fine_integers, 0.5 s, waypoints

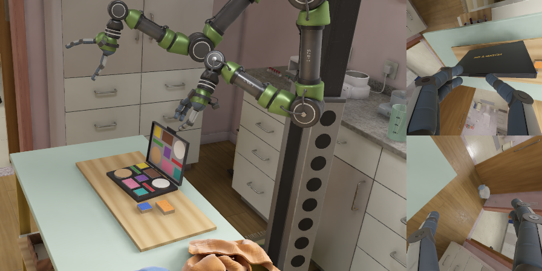R 756 -208 341, 77 -1 -64, 62 -23 75, 126, tips 0 -75 146, 12 74 147, -12 74 147. L 413 86 221, 47 -24 -85, 0 96 -27, 41, tips 0 30 146, 12 -28 147, -12 -28 147. Camera 681 1605 871, -21 -89 -41, -98 19 9
75601,-20764,34090,19172,15103,8983,12610,0,-7487,14558,1152,7369,14672,-1151,7369,14672,41321,8624,22114,-942,26314,-3581,4090,0,2970,14586,1151,-2821,14676,-1152,-2840,14670

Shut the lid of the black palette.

75615,-20766,34071,19167,15105,8980,12610,0,-7483,14560,1151,7361,14675,-1152,7361,14675,41031,7687,20848,-826,26043,-3497,4101,0,2923,14540,1152,-2790,14677,-1152,-2816,14665
